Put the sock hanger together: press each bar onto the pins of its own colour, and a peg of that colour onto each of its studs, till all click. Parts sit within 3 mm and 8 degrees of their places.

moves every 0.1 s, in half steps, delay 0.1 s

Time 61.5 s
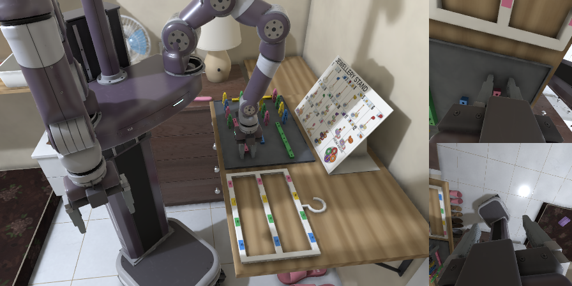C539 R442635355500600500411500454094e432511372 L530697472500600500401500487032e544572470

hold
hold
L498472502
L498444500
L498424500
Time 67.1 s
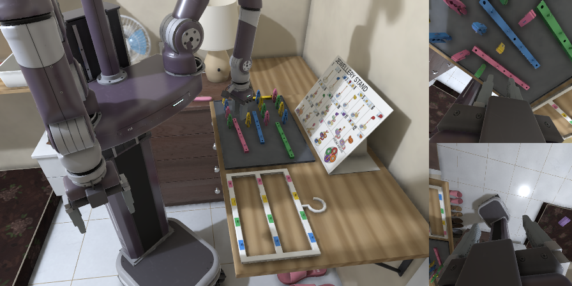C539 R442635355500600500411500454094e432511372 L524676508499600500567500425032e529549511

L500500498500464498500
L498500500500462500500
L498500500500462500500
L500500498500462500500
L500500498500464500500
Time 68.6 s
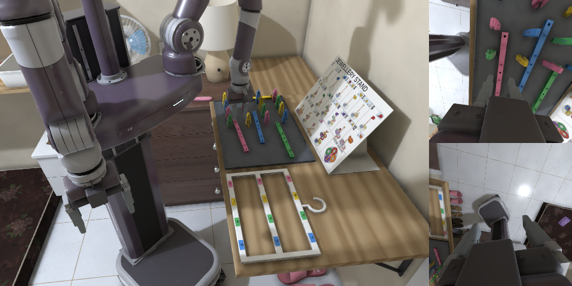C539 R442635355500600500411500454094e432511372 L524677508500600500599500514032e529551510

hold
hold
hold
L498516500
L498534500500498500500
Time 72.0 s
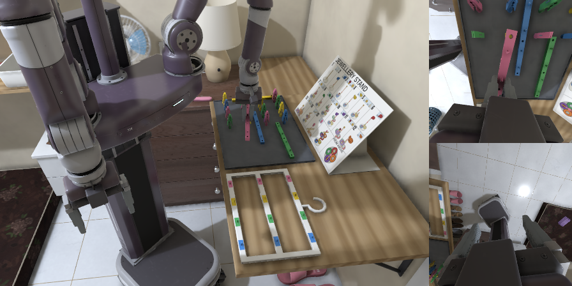C539 R442635355500600500411500454094e432511372 L533672494499600500599501485015e535545493

L525512459498540498500
L523510461498538498500
L521512461500538500500
L521512461500538500500
L519510460500538500500
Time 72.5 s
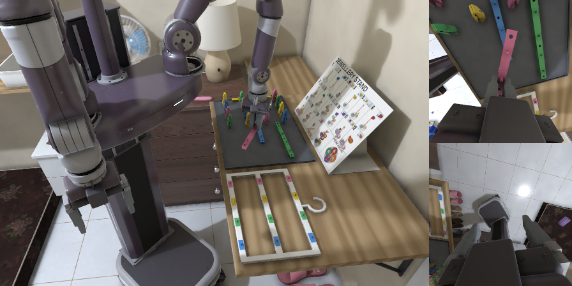C539 R442635355500600500411500454094e432511372 L539675484499600501587501452015e539549482

L517510460498538498500
L517510460498538498500e512512465
L513512461500540500500e511514463
L506512458500540500500e508514460
L499512455500538500500e504514458
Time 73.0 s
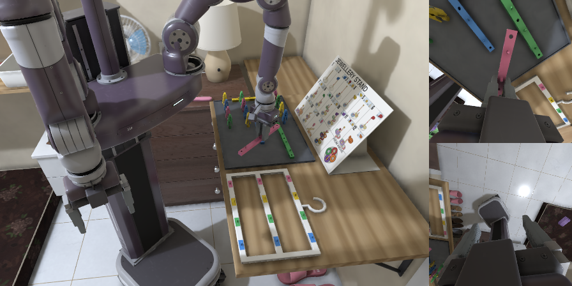C539 R442635355500600500411500454094e432511372 L544679473500600500565501424015e542552471

L495510454500538498500
L491512453500538498500
L490512451498538500500
L492512449498538500500
L493514444498538500500
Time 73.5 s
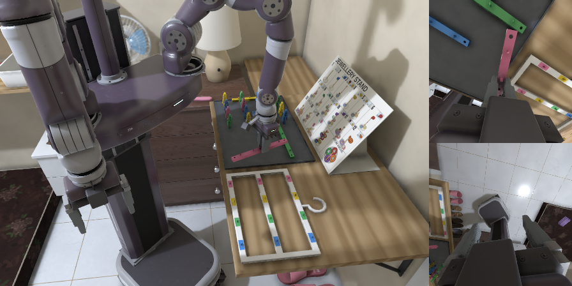C539 R442635355500600500411500454094e432511372 L543682462500600500539500408015e541555461

L491514441500536500500
L491518431500530500500
L489520423498524498500
L491518432498514498500
L492512449
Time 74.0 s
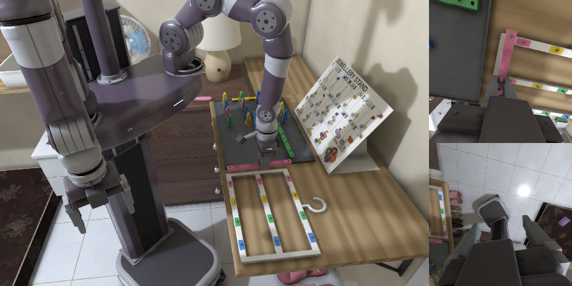C539 R442635355500600500411500454094e432511372 L541687445500600500510500401015e538560446

L495506474
hold
hold
hold
hold
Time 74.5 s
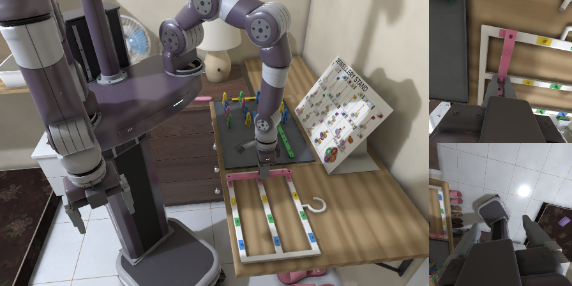C539 R442635355500600500411500454094e432511372 L540689438500600500508500400015e535562440

hold
hold
L503508504500498500500
L505516505
L505516503498498500500
L502512502
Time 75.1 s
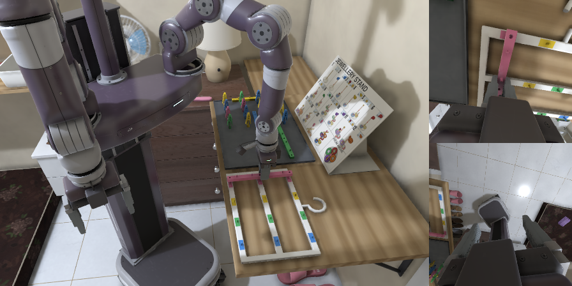C539 R442635355500600500411500454094e432511372 L541691438500600500509500400015e537565441

L500512502
L498514502
L498516500
L498514500
L498508500
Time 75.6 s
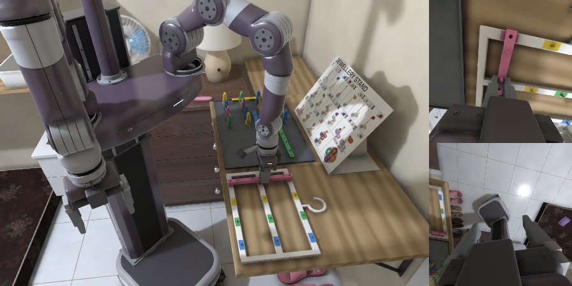C539 R442635355500600500411500454094e432511372 L541695438500600499509499400015e538568440

L498502500500500500500
hold
hold
L498510500
L498516500
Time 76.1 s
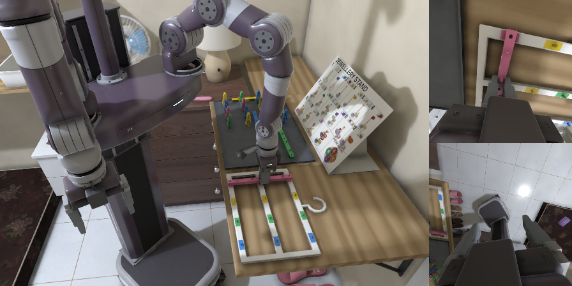C539 R442635355500600500411500454094e432511372 L541695438500600499509499400015e538569440

L498522500
L498524500
L498526500
hold
hold
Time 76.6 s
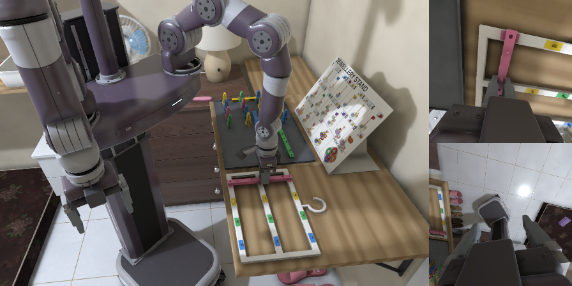C539 R441635355501600500411501454094e432511372 L542696438500600499509499400015e538570440

L498524500
L498516500
L498506500
L498500500
L498492500
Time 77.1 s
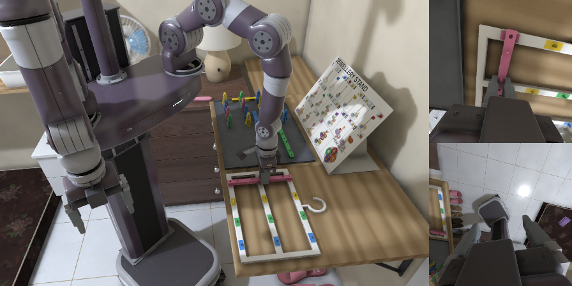C539 R442635355500600500411500454094e432511372 L542696438500600499509499400015e537569440

hold
R496498503
L497496505
hold
hold
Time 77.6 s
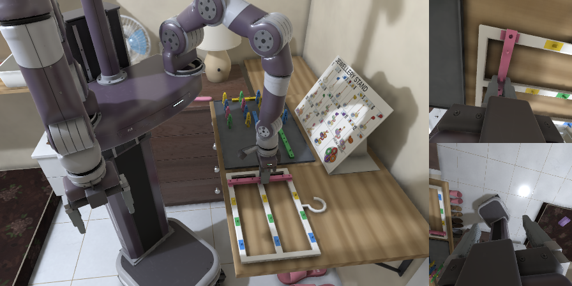C539 R441635355500600500411500454094e432510372 L541695438500600500509500400015e537568440

hold
L498502500
L498506500
hold
hold
hold
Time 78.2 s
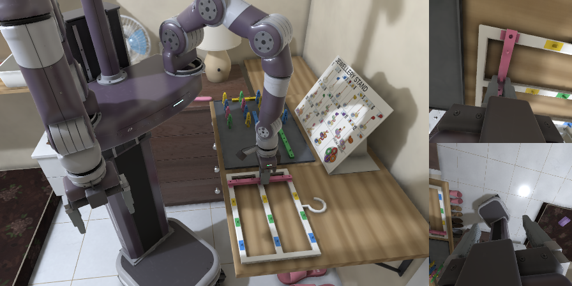C539 R442635355500600500411500454094e432510372 L542696438500600499509499400015e537569440

hold
Re500500500 Le515500491
Re498500500 Le524500485
Re500500502 Le526500485
Re500500502 Le522502488
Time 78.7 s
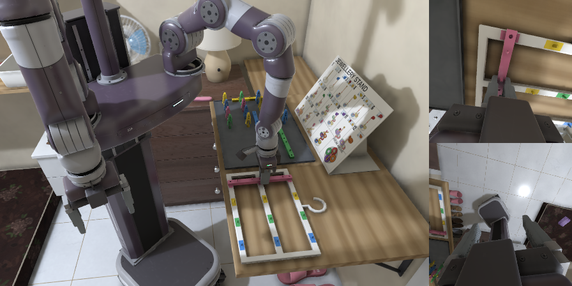C539 R442635354500600500411500454094e432511373 L542696438500600499509499400015e541569438

hold
Re500500502 L498500502500500500517e517502491
hold
hold
hold
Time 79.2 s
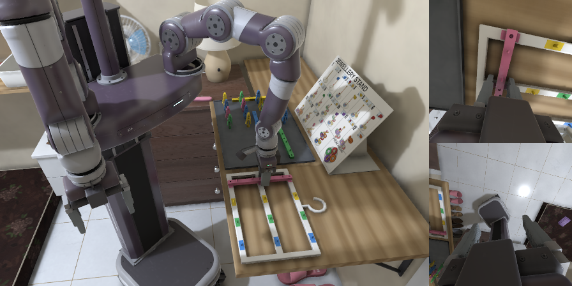C539 R441635355500600500411500454094e432511373 L541696438500600500509500400032e544569436

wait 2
L498496500
L501478504
L504458509
L511448526500508500500
L518448541500520500500
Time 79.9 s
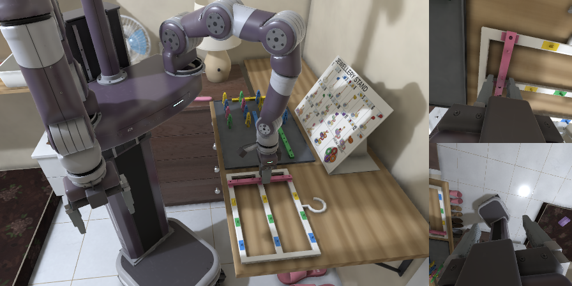C539 R442635354500600500411500454094e432511373 L542690439500600499509499400032e544562439

L524458548500528500500
L523470546502534500500
L520480541502538502500
L519484537502538500500
L519486537500536500500
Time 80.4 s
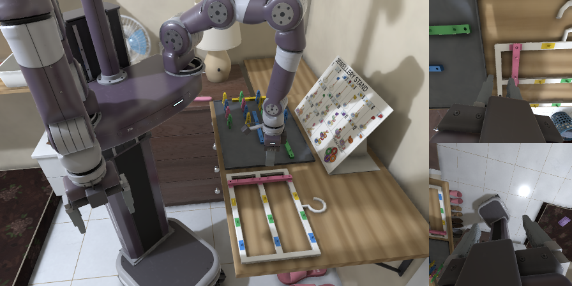C539 R442635355500600500411500454094e432511373 L548682451499600499480499402032e548555451

L517488537500536500500
L517490535502538500500
L517492533502538500500
L517492533500538500500
L517492533500536498500
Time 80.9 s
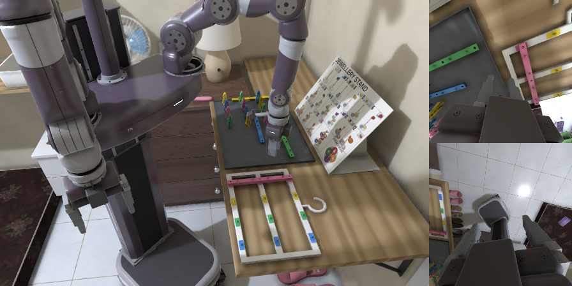C539 R442635355500600500411500454094e432511373 L552680459499600500452500412032e549553459

L515492534500538500500
L514492532502538500500
L517492533502538500500
Re500500502 L519492533502536498500e506494529
L519492533500536500500e505494527
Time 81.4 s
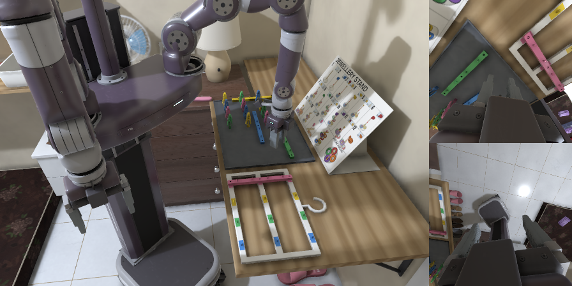C539 R442635355500600500411500454094e432511373 L557678468500600500423499436032e550551469

L519492535502538500500
L519492537500538500500
L520492539500536500500
L522492541500536500500
L524492542500536500500
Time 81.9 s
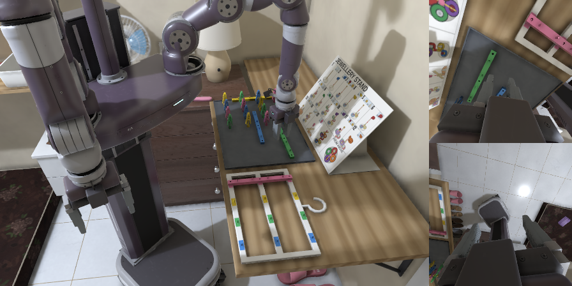C539 R442635355500600500411500454094e432511373 L562677478500600500406500466032e552550478

Re500500498 L525492546500536500500e495500540
Re500500498 L526494550498534500500e492504542
L525500546498524500500
L517508537
L508508523
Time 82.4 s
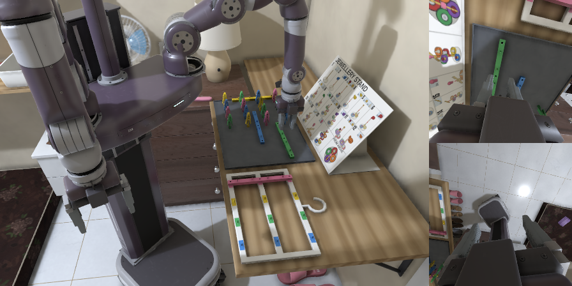C539 R442635355500600500411500454094e432511373 L568676489499600499400499491032e552552487

L503502507502500498500
hold
hold
L496498501
hold
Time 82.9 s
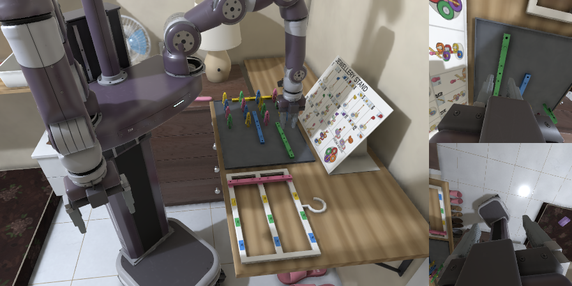C539 R442635355500600500411500454094e432511373 L570677491500600500400500491032e552553488

L496498501
L496498501
hold
L496498501
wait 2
L496514501
L496532503
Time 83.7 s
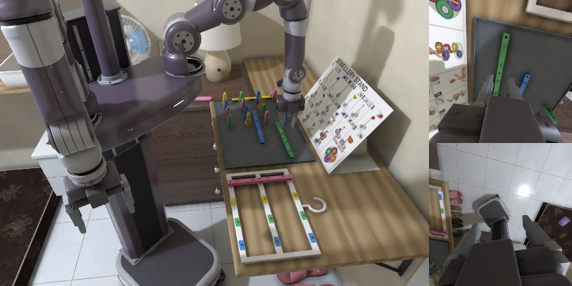C539 R442635355500600500411500454094e432511373 L569677491500600500400500491032e552553488

L496550503
L498560502
L498562500
L496556501
L496542501
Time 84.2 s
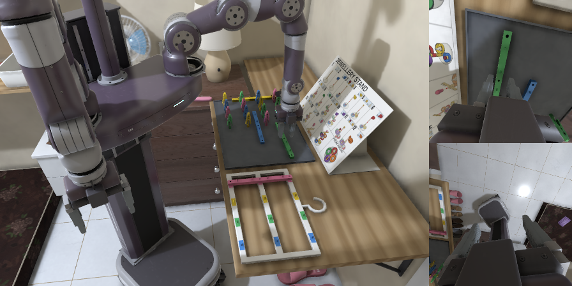C539 R442635355500600500411500454094e432511373 L569692492499600500400499491032e556568489

L496528501
L498512500
hold
hold
hold
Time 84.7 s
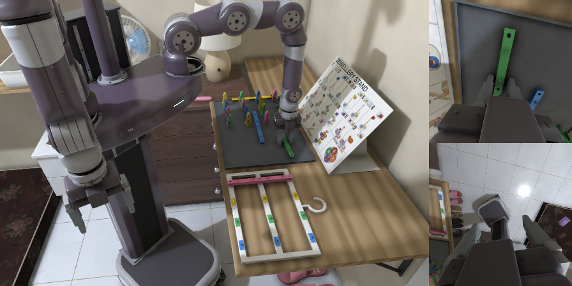C539 R442635355500600500411500454094e432511373 L569697492500600500400500491032e556572489

hold
hold
hold
L498496498
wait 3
L498498500500498500468
hold
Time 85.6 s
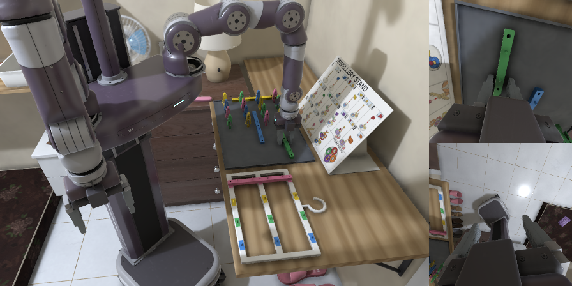C539 R442635355500600500411500454094e432511373 L569697492500600500400500491017e556572489

L498498500500500500500
hold
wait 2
L498488500
L497478496
L491464475500496500500
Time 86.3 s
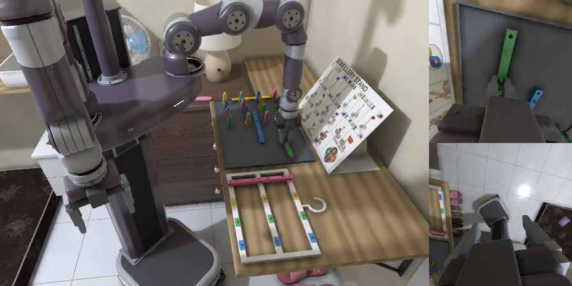C539 R442635355500600500411500454094e432511373 L569695491500600500400500491015e556570488

L484458450500490500500
L480462427500480500500
L475474413500470500500
L475484413500464500500
L477490421500462500500
